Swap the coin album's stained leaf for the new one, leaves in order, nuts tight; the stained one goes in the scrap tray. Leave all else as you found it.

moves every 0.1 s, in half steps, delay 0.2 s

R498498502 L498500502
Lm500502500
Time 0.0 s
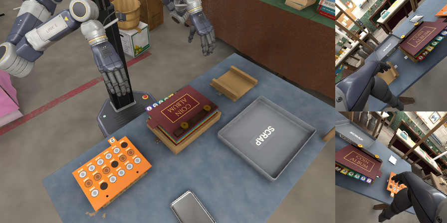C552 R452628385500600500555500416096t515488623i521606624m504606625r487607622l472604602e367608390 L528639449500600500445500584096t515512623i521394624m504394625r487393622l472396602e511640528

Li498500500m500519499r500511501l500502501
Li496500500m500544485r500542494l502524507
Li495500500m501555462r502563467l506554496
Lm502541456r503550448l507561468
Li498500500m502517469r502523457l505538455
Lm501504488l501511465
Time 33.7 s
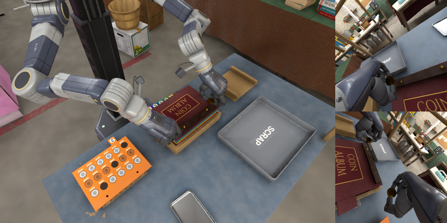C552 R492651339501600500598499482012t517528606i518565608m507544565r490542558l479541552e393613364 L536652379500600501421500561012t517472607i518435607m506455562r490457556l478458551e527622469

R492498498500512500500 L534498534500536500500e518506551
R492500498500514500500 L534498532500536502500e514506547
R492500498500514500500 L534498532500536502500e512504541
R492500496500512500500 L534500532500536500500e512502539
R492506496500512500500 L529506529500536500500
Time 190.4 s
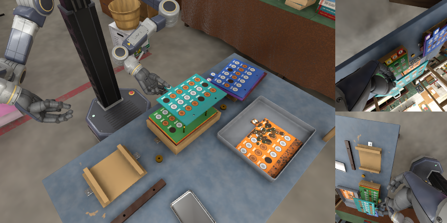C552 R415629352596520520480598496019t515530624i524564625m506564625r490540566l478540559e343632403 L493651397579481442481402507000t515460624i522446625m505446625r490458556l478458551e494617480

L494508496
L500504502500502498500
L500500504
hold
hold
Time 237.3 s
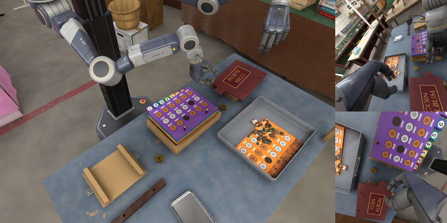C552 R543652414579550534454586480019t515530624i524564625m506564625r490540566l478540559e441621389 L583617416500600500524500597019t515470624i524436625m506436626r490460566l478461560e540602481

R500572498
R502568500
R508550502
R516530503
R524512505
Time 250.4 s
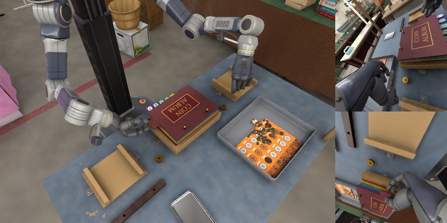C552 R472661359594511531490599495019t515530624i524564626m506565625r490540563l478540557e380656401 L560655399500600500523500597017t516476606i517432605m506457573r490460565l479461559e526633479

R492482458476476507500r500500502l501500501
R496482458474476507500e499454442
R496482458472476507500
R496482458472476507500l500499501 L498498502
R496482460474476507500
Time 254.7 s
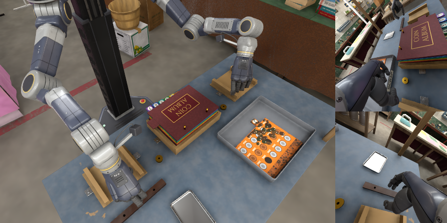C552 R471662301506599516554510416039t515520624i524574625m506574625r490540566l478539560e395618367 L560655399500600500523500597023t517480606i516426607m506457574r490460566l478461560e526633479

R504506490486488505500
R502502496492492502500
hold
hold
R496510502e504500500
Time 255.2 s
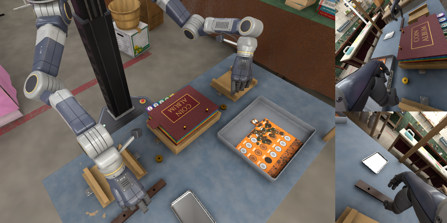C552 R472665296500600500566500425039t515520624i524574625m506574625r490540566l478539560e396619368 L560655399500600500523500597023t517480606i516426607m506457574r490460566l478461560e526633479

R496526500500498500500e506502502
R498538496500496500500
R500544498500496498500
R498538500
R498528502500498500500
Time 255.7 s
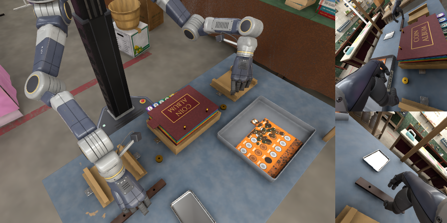C552 R472670295500600500568500426039t515520624i524574625m506574625r490540566l478539560e397620368 L560655399500600500523500597023t517480606i516426607m506457574r490460566l478461560e526633479

R498518502
R500512502
hold
R498500504
hold
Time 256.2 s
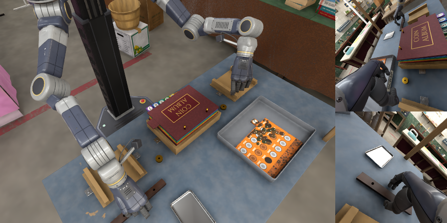C552 R472678295500600500569500427039t515520624i524574625m506574625r490540566l478539560e399622370 L560655399500600500523500597023t517480606i516426607m506457574r490460566l478461560e526633479

hold
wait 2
Rt500505500i500495500m500495500
hold
Rt500505500i500495500m500495500
Rt500504500i500495500m500495500
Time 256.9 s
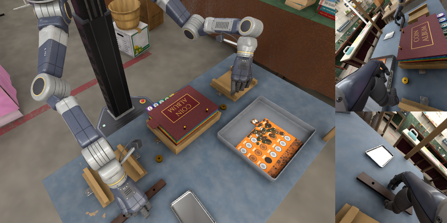C552 R472678295500600500569500427034t515522624i524571625m506572625r490540566l478539560e399622370 L560655399500600500523500597023t517480606i516426607m506457574r490460566l478461560e526633479

Rt500504500i500495500m500495500
Rt500504500i500495500m500495500
Rt500504500i500495500m500495500
Rt500499500i500499500m500495500
Rt500504499i500498499m500499499
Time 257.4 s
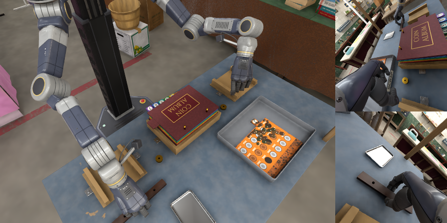C552 R472678295500600500569500427022t515527624i524564626m506564625r490540566l478539560e399622370 L560655399500600500523500597023t517480606i516426607m506457574r490460566l478461560e526633479

Rt501511497i499496498m500497498r500500498l500501498
Rt502518495i499493498m500495497r500500497l501500497
Ri499492498m500494497l501501497
Rm500493497r500500497l501501497
Rt501515496r500500497
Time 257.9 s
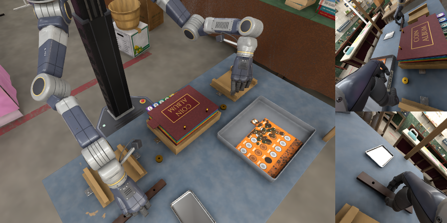C552 R472679295500600500569500427020t515529624i524563625m506563625r490540563l479539557e399622370 L560655399500600500523500597023t517480606i516426607m506457574r490460566l478461560e526633479

R498492502l500500498
R498486502r500500497l500500498
R502470506
R507452514r500501497l500501498
R515434525
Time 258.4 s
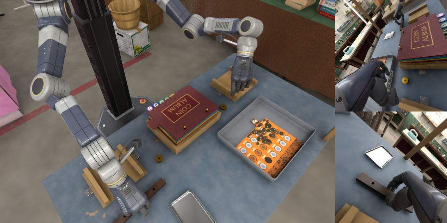C552 R472677295500600500569500427019t515529624i524563625m507563625r490540559l479540554e399622370 L560655399500600500523500597023t517480606i516426607m506457574r490460566l478461560e526633479

R524420537e491474488
R528418545t502515496r500501499l500501498e495470488
R532424551e504474490
R541440562e512482493
R552464574r499501499e518492499
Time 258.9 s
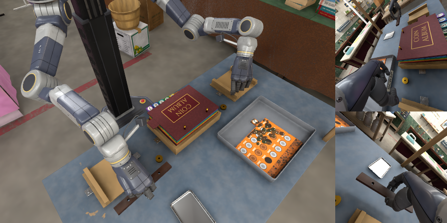C552 R478658303500600500569500427019t515529624i524563625m507563625r490541557l478542551e395617367 L560655399500600500523500597023t517480606i516426607m506457574r490460566l478461560e526633479

R556480581500502500500e524500503
R558488585e532502504
R558490585e538500504
R558490585e542496504
R558490585502502500500e548494506
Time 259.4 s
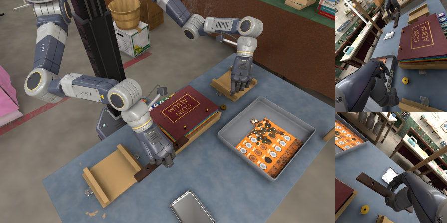C552 R492650324500600500568500427019t515529624i524563625m507563625r490542556l478542551e399615367 L560655399500600500523500597023t517480606i516426607m506457574r490460566l478461560e526633479

R558488585e553494510
R556490581e553494512
R550496574e549496514
R543502564e545496514
R537506556
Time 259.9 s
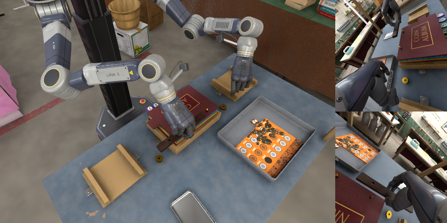C552 R508648347500600500567500426019t515529624i524563625m507563625r490542556l478542551e412614369 L560655399500600500523500597023t517480606i516426607m506457574r490460566l478461560e526633479

R535506552
R535508552
R530506547
R520504533
R511502520
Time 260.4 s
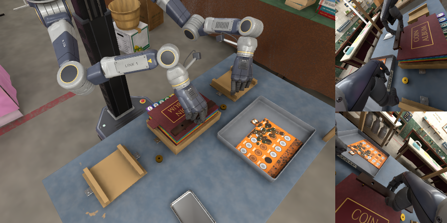C552 R519650362500600500567500426019t515529624i524563625m507563625r490542556l478542551e423614373 L560655399500600500523500597023t517480606i516426607m506457574r490460566l478461560e526633479

R502500508
hold
hold
hold
hold
R496498500
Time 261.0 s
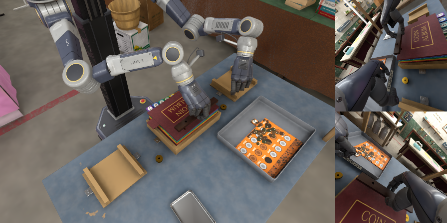C552 R522650365500600501567500426019t515529624i524563625m507563625r490542556l478542551e426614375 L560655399500600500523500597023t517480606i516426607m506457574r490460566l478461560e526633479

R496498498
R498498500498502500500
hold
R498498502500500500500
Rt503515496r500501500
R496502498498500500500
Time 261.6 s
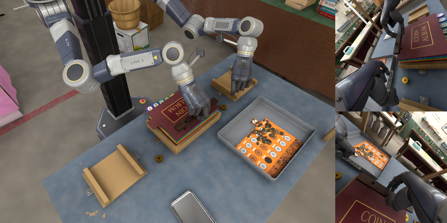C552 R521650365500600500567500425019t515529624i524563625m507563625r490542556l478542551e426614375 L560655399500600500523500597023t517480606i516426607m506457574r490460566l478461560e526633479

R496506496
R496506496498502500500
R498504498
R500504502
R498502506
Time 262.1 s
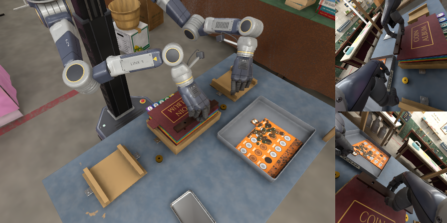C552 R521652364500600499566499425019t516529624i524563625m507563625r490543556l478542551e426615375 L560655399500600500523500597023t517480606i516426607m506457574r490460566l478461560e526633479

R494502506
R492502502
R492502498500504500500
R494502498500506500500
R500502498500500498500e500494498
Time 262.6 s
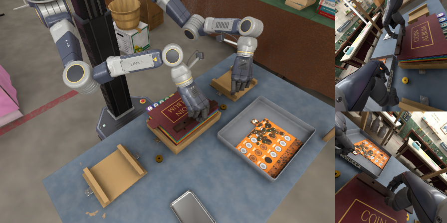C552 R521653365500600499566499425019t516529624i524563625m507563625r490543556l478542551e426616375 L560655399500600500523500597023t517480606i516426607m506457574r490460566l478461560e526633479

R504502496500494498500
R504500498502492498500
R502500502504492496500
R498502502502498496500
R492502502502506498500
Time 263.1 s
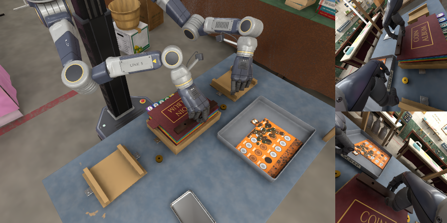C552 R521654364501600500568499426019t516528624i524563625m507563625r490543556l478542551e425615375 L560655399500600500523500597023t517480606i516426607m506457574r490460566l478461560e526633479

R492500502502510498500
R494498502500508498500
R496500500500502500500
R500500500500496500500
R500498500500496500500
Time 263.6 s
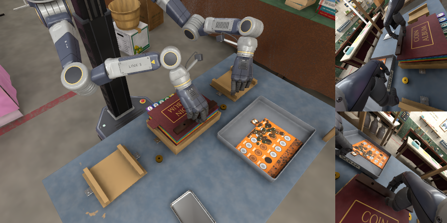C552 R521654365503600501564499423019t515529624i524563625m507563625r490543556l478542551e424617375 L561655399500600500523500597023t517480606i516426607m506457574r490460566l478461560e526633479

hold
hold
R502500500
R506502500
R500502502500502500500
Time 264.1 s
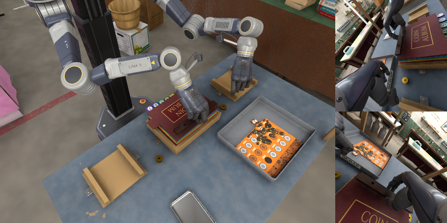C552 R521654364503600501566499425019t516529624i524563625m507563625r490543556l478542551e424617375 L560655399500600500523500597023t517480606i516426607m506457574r490460566l478461560e526633479

R492502502
R490504498
R492502494500498500500
R496500496500496500500
R500502502500496500500t501516495m499494498
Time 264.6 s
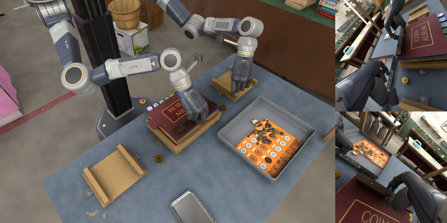C552 R521655364503600501566499425019t516528624i524562625m507563625r490543556l478542551e424617375 L561655399500600500523500597023t517480606i516426607m506457574r490460566l478461560e526633479

R498504506
R494502510500502500500
R494502504500506500500
R498502500
R504502500
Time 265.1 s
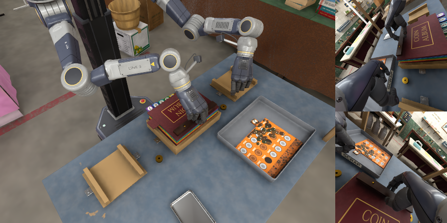C552 R521656365503600501566499425019t515530624i524564626m506564625r490543556l478542551e423618375 L561655399500600500523500597023t517480606i516426607m506457574r490460566l478461560e526633479

R508500502500498500500
R502500500500494500500
R496500498
R494502498
R496504500498502498500
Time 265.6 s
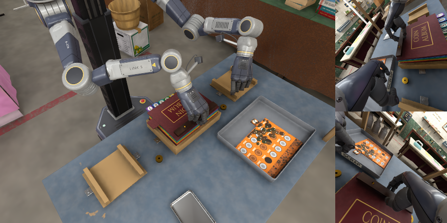C552 R521657365502600501567500426019t515529624i524563625m506563625r490543556l478542551e424618376 L560655399500600500523500597023t517480606i516426607m506457574r490460566l478461560e526633479

R496502502
R496498502500502500500
hold
hold
Rt501512497i499494498m499495498
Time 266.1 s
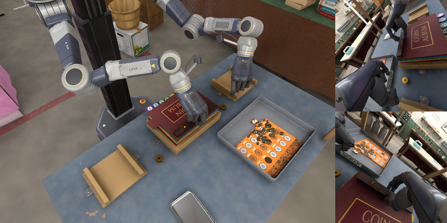C552 R521658364502600501566499425019t515529624i524563626m506563625r490543556l478542551e423619376 L560655399500600500523500597023t517480606i516426607m506457574r490460566l478461560e526633479

Rt500504499i500498499m500498499
Rt500499500i500501500m500501500
Rt500498500i500502500m500502500
R498500500t500497500i500503500m500503500
Rt500496500i500504500m500504500
Rt500493500i500508500m500508500r500498503l500498504
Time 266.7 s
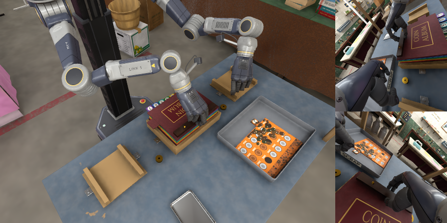C552 R521658364502600501566499425024t515527624i524565625m506565625r490543556l478542551e424619376 L560655399500600500523500597023t517480606i516426607m506457574r490460566l478461560e526633479

Rt500495500r500499503l500499503
Rr500498506l501498506
Rl501499503
R498496502l500500503
R498486502r500500502l500500502
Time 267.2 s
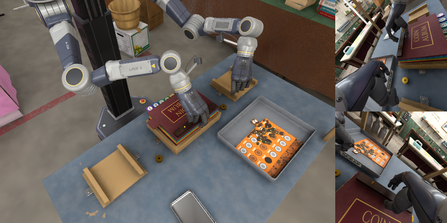C552 R521658364502600501566499425038t515520624i524573625m506573625r490541561l478540555e424619376 L560655399500600500523500597023t517480606i516426607m506457574r490460566l478461560e526633479

R496474500r500500502
R490462492r500500502l501500502e498480490
R477460481r500500502e485476483
R454474462l501500501
R433492445500500502500
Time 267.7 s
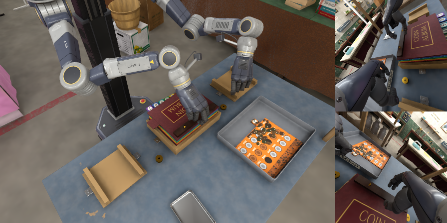C552 R520652363503600501566499425038t515520624i524573625m506573625r490541565l478540559e423616374 L561655399500600500523500597023t517480606i516426607m506457574r490460566l478461560e526633479

R423502436
R419504432500500502500
R421504432e429508487
R425504435e436504491
R440504449498500502500e452504496
